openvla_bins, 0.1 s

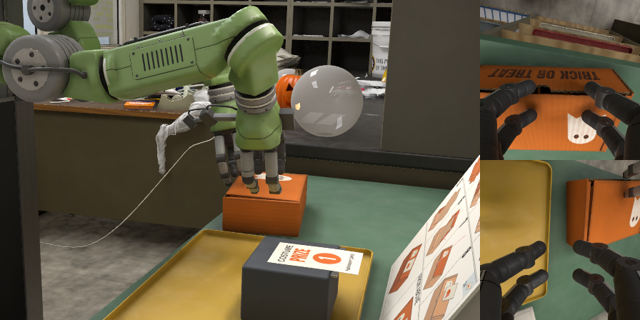R 44 27 974, 13 74 65, 16 -67 73, 28, tips 18 -22 147, 18 22 147, -18 22 146, -18 -22 147. L -1 27 1216, 20 96 17, 16 -21 96, 53, tips 18 34 147, 18 -35 147, -18 -35 146, -18 34 146. Base. Camera 369, 3 -98 -22

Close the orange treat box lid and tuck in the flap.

128 128 128 128 128 128 57 128 128 128 128 128 128 128 128 128 128 128 128 128 129 128 128 128 128 106 128 128 128 128 128 128 128 128 128 128 128 128 128 128 128
